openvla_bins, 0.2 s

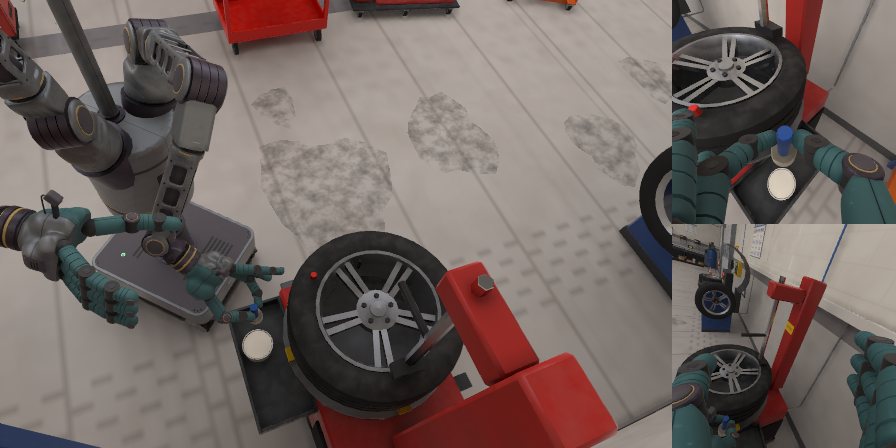R -380 76 915, 95 27 13, -8 66 -75, 202, tips 0 -119 232, 37 116 235, 0 116 235, -37 116 235. L -259 260 1396, 67 62 41, -41 76 -50, 18, tips 0 25 231, 37 -139 226, 0 -21 233, -37 -125 232. Camera 1685, 10 -51 -86

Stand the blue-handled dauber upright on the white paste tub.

128 128 128 128 128 128 255 128 128 128 128 128 128 128 128 128 128 128 128 114 144 154 128 127 126 4 128 128 128 128 128 128 128 128 128 128 128 128
